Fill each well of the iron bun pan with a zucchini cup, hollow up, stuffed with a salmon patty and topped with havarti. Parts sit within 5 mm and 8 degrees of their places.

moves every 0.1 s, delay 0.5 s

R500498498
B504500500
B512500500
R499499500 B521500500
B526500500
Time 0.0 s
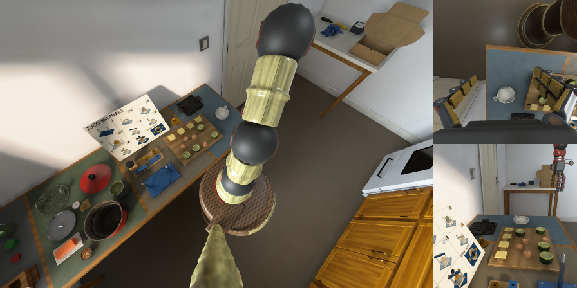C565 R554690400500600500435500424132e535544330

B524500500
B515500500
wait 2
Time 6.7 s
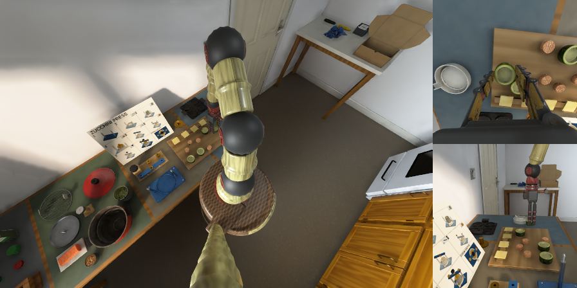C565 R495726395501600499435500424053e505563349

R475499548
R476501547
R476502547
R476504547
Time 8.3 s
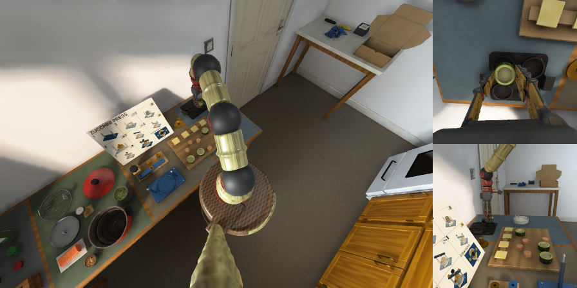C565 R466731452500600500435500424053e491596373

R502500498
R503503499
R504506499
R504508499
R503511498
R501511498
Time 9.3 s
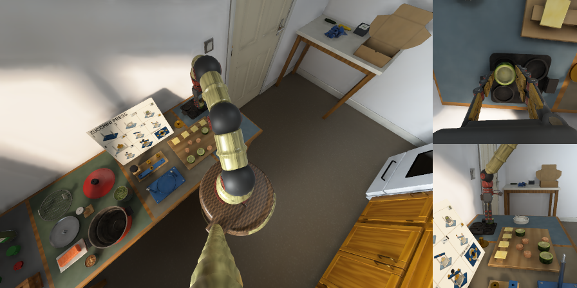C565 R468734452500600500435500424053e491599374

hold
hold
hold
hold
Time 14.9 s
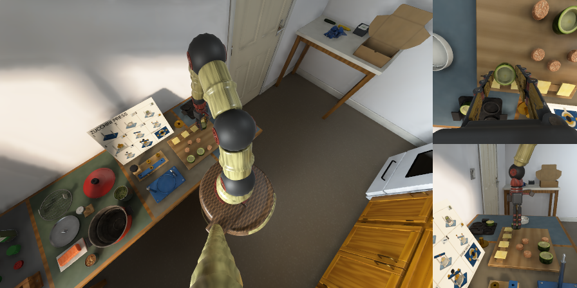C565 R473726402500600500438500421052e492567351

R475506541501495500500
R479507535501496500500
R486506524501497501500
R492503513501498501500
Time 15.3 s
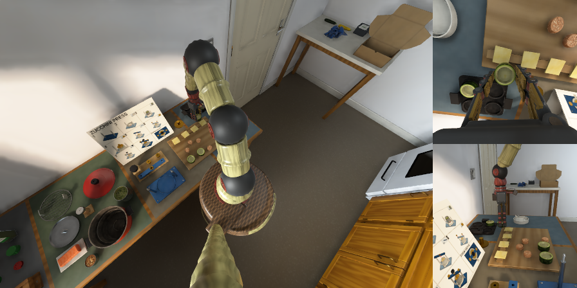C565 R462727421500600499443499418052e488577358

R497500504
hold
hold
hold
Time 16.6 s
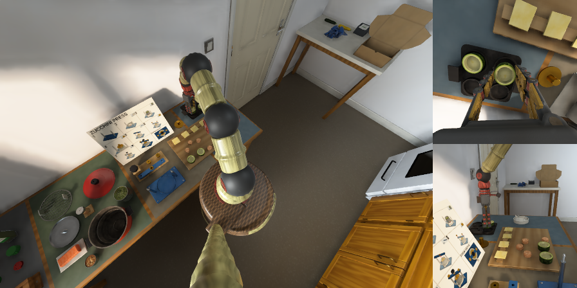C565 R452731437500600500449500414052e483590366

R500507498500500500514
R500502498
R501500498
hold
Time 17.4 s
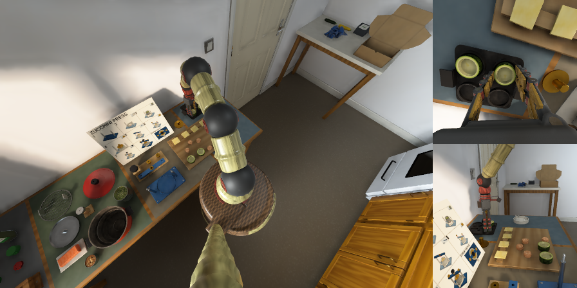C565 R452738437500600500449500414053e482595367

R500488498
R500480493
R501474486
R501472474
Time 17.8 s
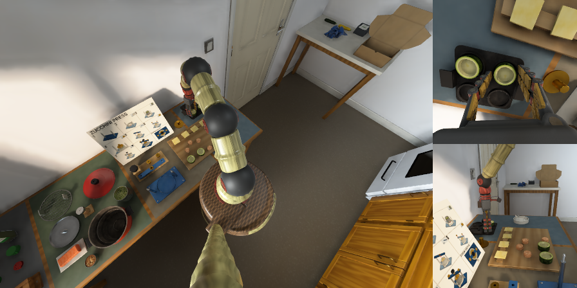C565 R452738437500600500449500414067e482595368

R501477460
R501485450
R502493445
R502498443
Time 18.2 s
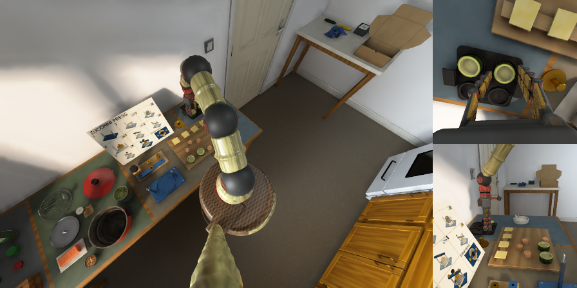C565 R452734435500600500449500414067e483589364

R503499443
R503499443
R502498442
R502499441
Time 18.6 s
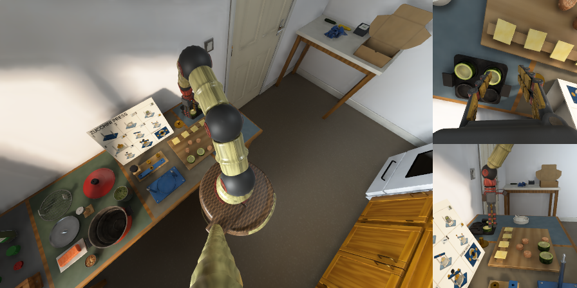C565 R453726419500600501449501414067e483576355

R502499442
R502499443
R503499443
R503499443
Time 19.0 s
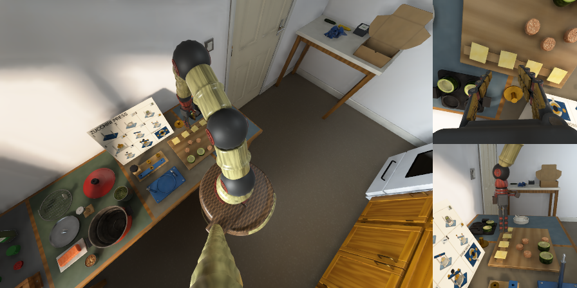C565 R454726396500600501449501414067e482567344

R503500443
R502501443
R502502444
R503503449
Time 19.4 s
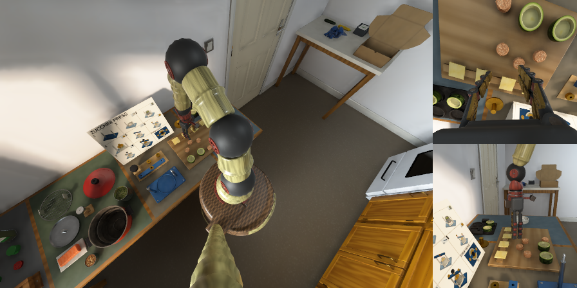C565 R455726370500600501449501414067e481561334

R503503458
R502503470
R501502484
R501501494
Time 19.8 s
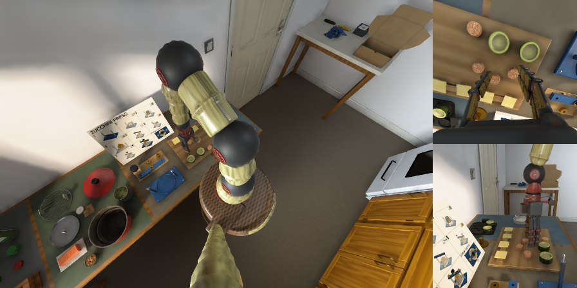C565 R456727350500600501449501414067e478558323

hold
hold
hold
hold
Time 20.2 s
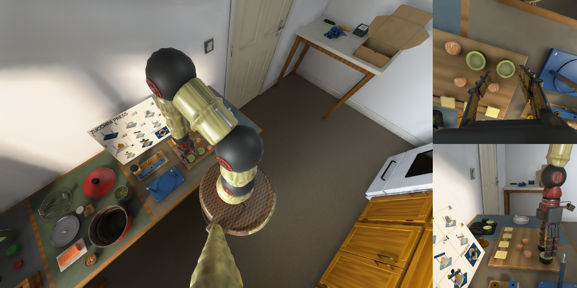C564 R456728334500600501449501414067e475558318

hold
R502501502
R502504504
R503507504
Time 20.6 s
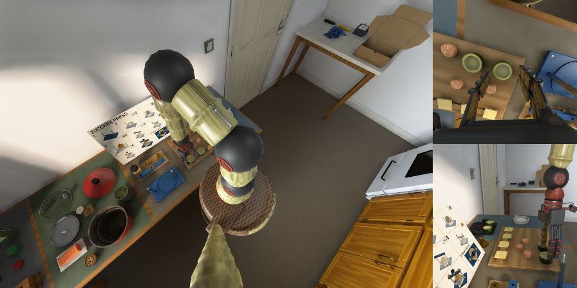C565 R456729333500600500449500414067e475558317

R502508504
R502511502
R501512501
R501510500
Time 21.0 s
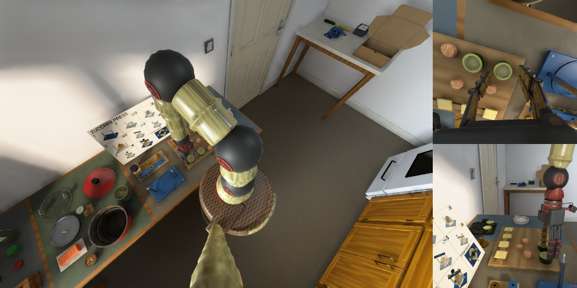C565 R457730334500600500449500414067e475559319

R502506499500500500483
R502502500
hold
hold
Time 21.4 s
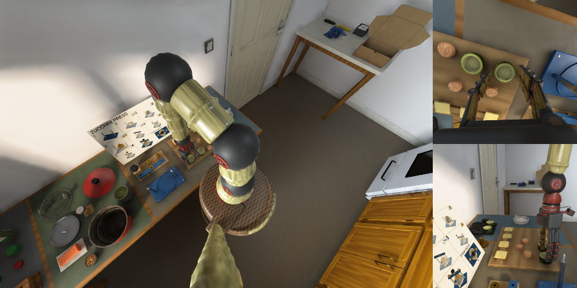C565 R457734335500600500449500414067e472563321

hold
hold
hold
hold
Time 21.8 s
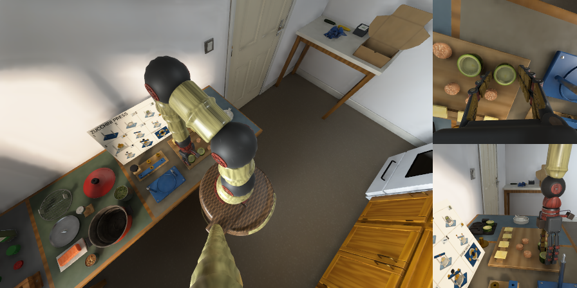C565 R457737335500600500449500414066e471564322

R501497500
R501492500
R501485500
R501478503500501500500
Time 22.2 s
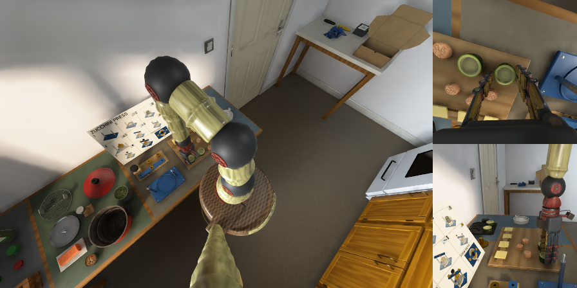C565 R457736335500600500449500414053e471564322

R500475509500502500500
R497478522500504500500
R496485534500505500500
R493492546500506500500
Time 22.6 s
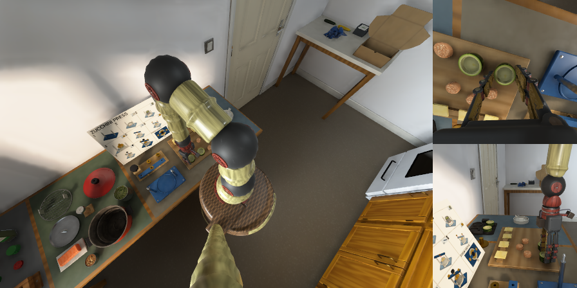C565 R457734335500600500449500414053e473562321

R493497552500506500500
R492499555501506500500
R493499554501506500500
R492498554501507500500
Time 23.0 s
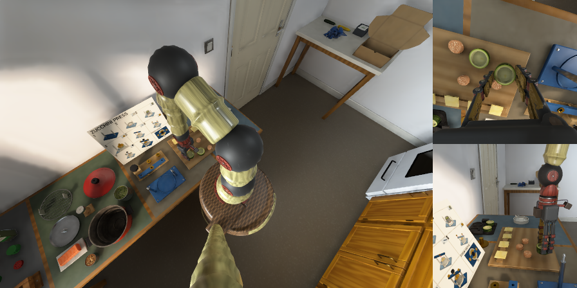C564 R455726344500600500445500417053e478557322

R492498553501507500500
R492497554501506500500
R492498554501506500500
R492498554501506501500
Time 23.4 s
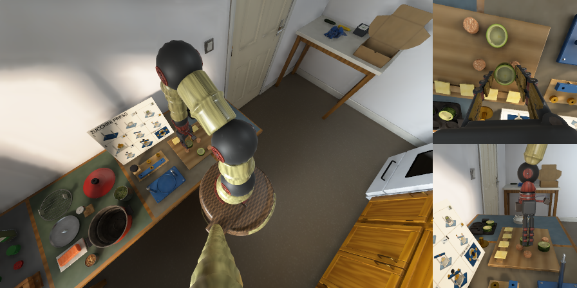C565 R452725365500600499438500422053e479561331

R492498554501507501500
R492498553501507500500
R491498553501506500500
R491498553501506500500
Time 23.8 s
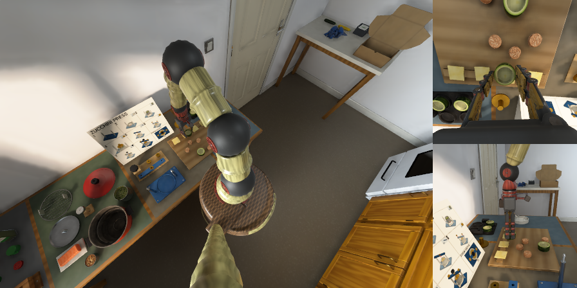C565 R448725387500600499431500428053e479567341

R491498553501506500500
R491499553501506500500
R491501553502506501500
R492504552502507501500
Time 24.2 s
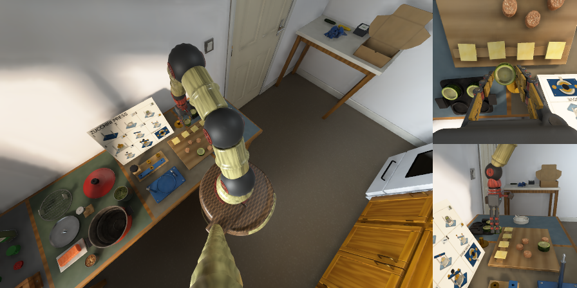C565 R444725412500600499424499435053e478575351

R492506550501507500500
R492507543501506500500
R494506533501505500500
R497504519502504501500
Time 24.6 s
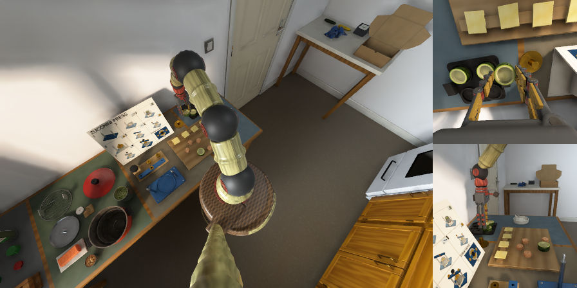C565 R440726432500600499419500442053e477587362

R499501508
R499499501
R500498499500500500500
hold
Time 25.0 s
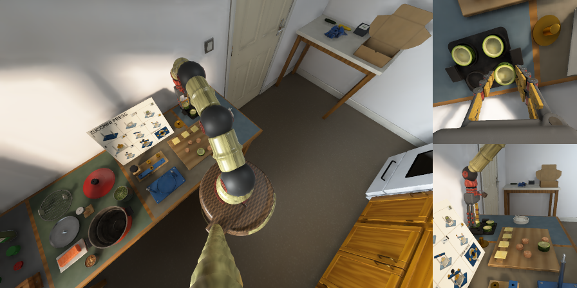C565 R437730450500600499414500449053e476603370

hold
hold
R500498498
hold
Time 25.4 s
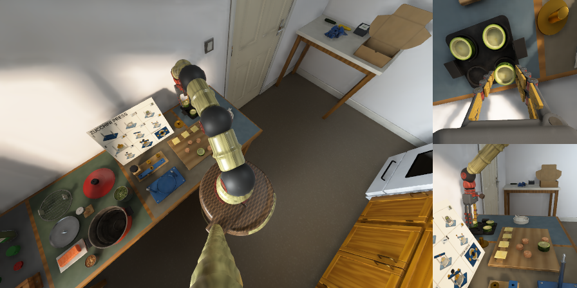C565 R437730453500600500413500451053e476605371

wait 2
R500502497
R500508497
R500513496
R500514498
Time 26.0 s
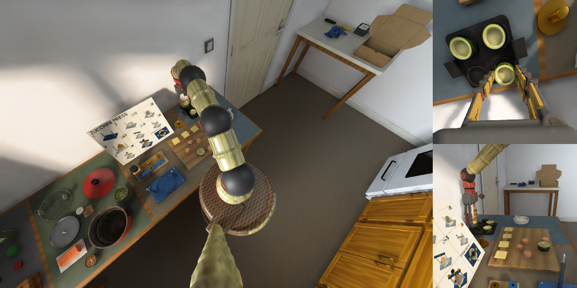C565 R437731453500600500413500451053e476606371

R500511498
R501507498501500500514
R500502498
hold
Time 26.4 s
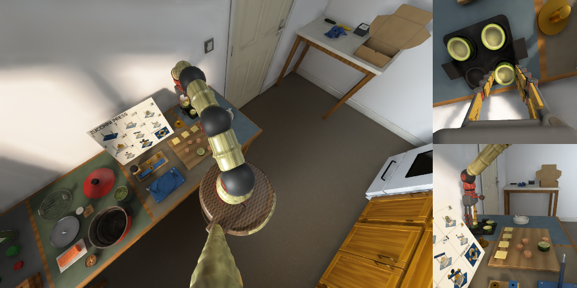C565 R437735453500600500413500451053e476608372

R500498499500500500500
hold
hold
hold
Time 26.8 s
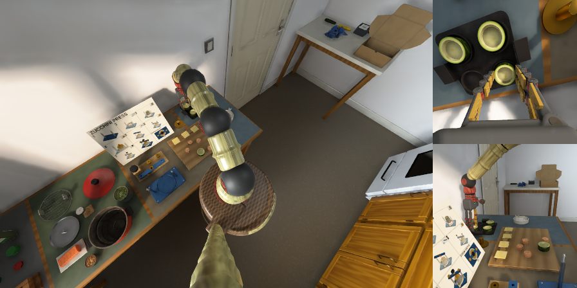C565 R437738452500600500413500451053e475611372

R500493498
R501487497
R502479493
R504474486500498500500
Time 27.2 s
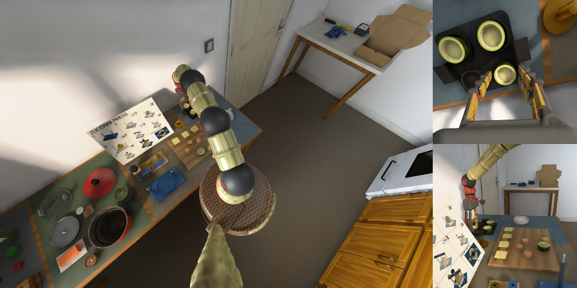C565 R437739453500600500413500451067e475611372

R508473476500497500500
R512477464500496499500
R516486455500496499500
R517493450499496500500
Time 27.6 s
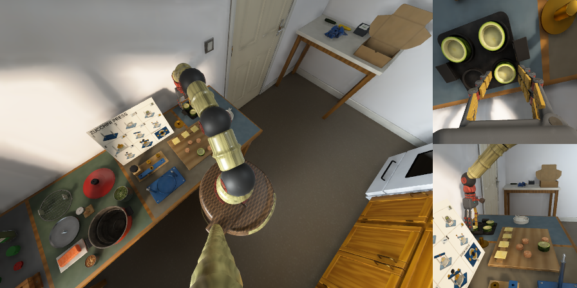C565 R437735452500600500413500451067e476607371

R518498448499496500500
R518499448499495500500
R518499448499495499500
R518498447499495499500
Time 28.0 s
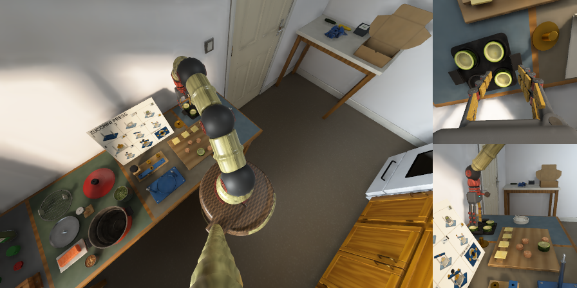C565 R442726437500600501416501446067e478590364

R517498447499496500500
R517498447499496500500
R518499448499496500500
R518499448500495499500
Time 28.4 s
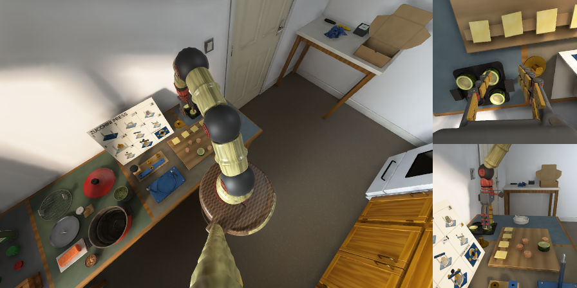C565 R449726419500600501419500441067e481578355

R518499448500495499500
R518498448499495500500
R518499448499496500500
R518500448499496500500
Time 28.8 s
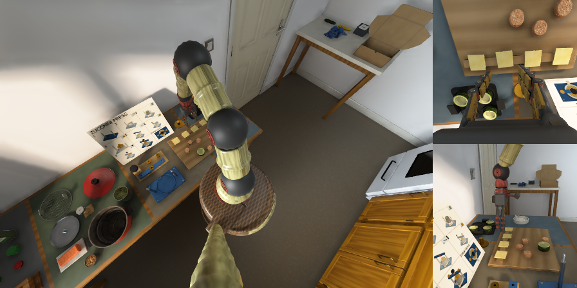C565 R456726398500600501423500436067e484569346

R518502449499496500500
R518503450499495500500
R516503454499495499500
R514503461500496499500
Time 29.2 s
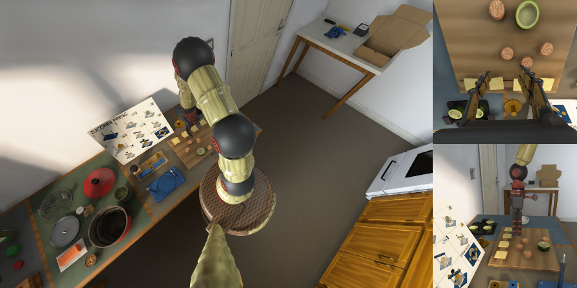C565 R463726377500600501428500431067e486562337

R509502473500497500500
R506502484
R503500494499499500500
hold
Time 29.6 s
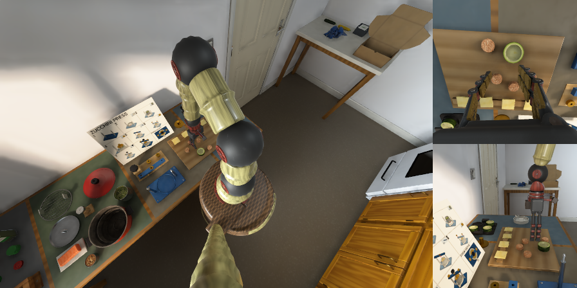C565 R470727357500600500433500426067e487558330

hold
hold
R501499499
hold
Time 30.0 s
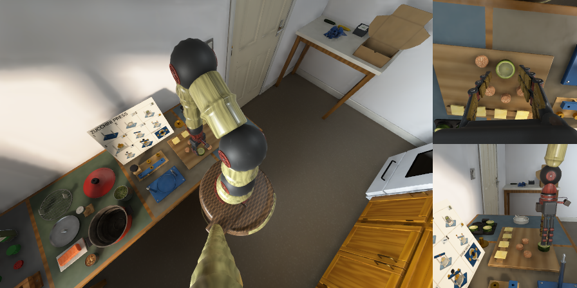C565 R473728349500600501435501424067e487558328

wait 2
R501502499
R500509499
R500514499
R500515499
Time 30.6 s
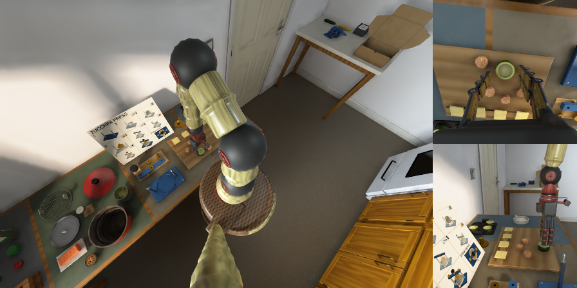C565 R473729349500600500435500424067e487558328

R501512499
R501508499500500501482
R501504500
hold
hold
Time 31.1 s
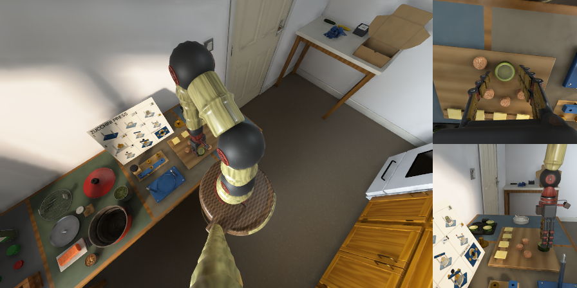C565 R473733349500600500435500424067e485562331

hold
hold
R501499499
hold
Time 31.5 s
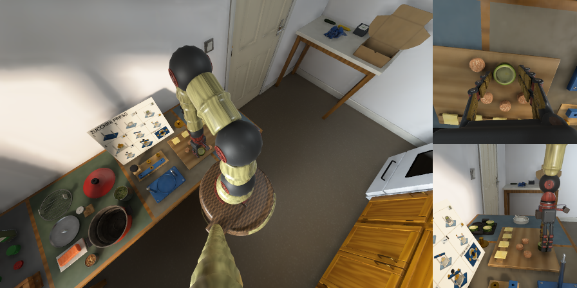C565 R473737349500600500435500424067e484565333

hold
R501495499
R501489499
R501481502
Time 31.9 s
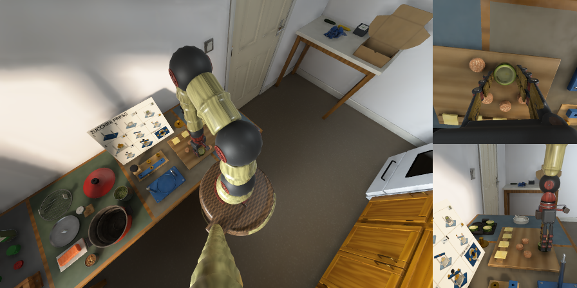C565 R473737349500600500435500424054e484565333

R500475505
R498475515
R496481527
R494489541
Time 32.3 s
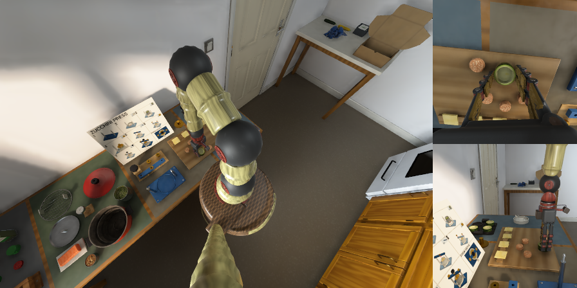C565 R473736348500600500435500424053e485563331

R493496550
R492498555
R492498555
R492498554
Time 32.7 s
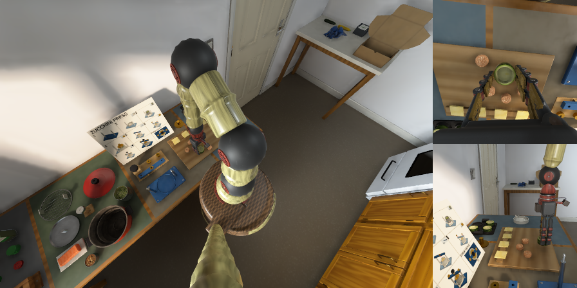C565 R472727353499600500435500424053e489557329

R492498554
R491498554
R491497555
R491498554
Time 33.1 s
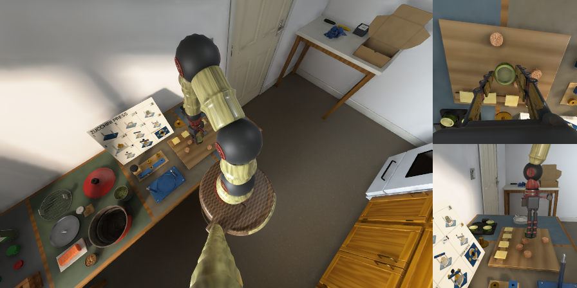C565 R469725373500600499435499424053e489561338

R491498554
R491498554
R491497554
R492498554
